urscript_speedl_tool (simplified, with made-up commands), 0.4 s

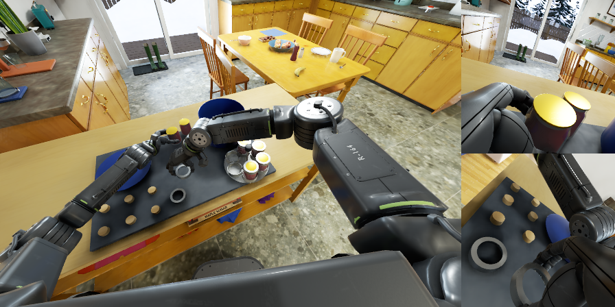R -174 502 311, 0 100 1, -99 0 -13, 49, tips 13 9 105, 20 71 105, 5 72 105, -9 35 48, -18 35 43. L -258 520 507, 68 50 54, 62 0 -78, 47, tips 11 -9 104, 20 -69 105, 5 -70 105, -8 -36 47, -18 -35 43. Base. Camera 585, 0 79 62, 100 0 0

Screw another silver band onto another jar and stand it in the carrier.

right: speedl(in_tool([0.014, -0.122, -0.094, 0.01, 0.01, -0.67]), a=5)
right: rq_move(145)
right: set_thumb([0.000, 0.000, 0.000])
right: set_index([0.000, 0.000, 0.000])
right: set_middle([0.000, 0.000, 0.000])
right: set_ring([0.000, 0.000, 0.000])
right: set_little([0.000, 0.000, 0.000])
left: speedl(in_tool([0.039, 0.212, 0.027, -0.59, 0.00, 0.35]), a=5)
left: rq_move(153)
left: set_thumb([0.003, 0.003, 0.002])
left: set_index([0.000, 0.000, 0.000])
left: set_middle([0.000, 0.000, 0.000])
left: set_ring([0.000, 0.000, 0.000])
left: set_little([0.000, 0.000, 0.000])
set_base([0.000, 0.000, 0.000])
